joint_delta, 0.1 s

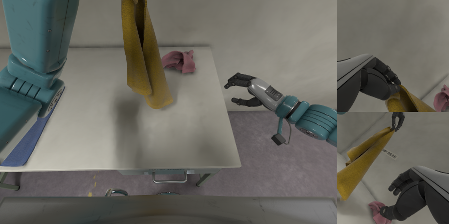R joints 8 70 -33 119 25 6 32, 447 -210 1025, 52 48 -70, 51 48 71, 39, tips 15 20 125, 21 74 125, 4 74 125. L joints 69 11 -37 123 14 -107 43, 513 63 1286, 52 -11 -85, -84 9 -53, 0, tips 14 -43 123, 22 -52 124, 3 -55 125. Torso joints 381. Base. Head 0 57. Camera 114 0 1424, 54 0 -84, 0 -100 0

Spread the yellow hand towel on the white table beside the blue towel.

R499500500500500500500501t500500500i500500500m500499500 L543501458480498451567500t505474486i497517491m501511494 B500500500
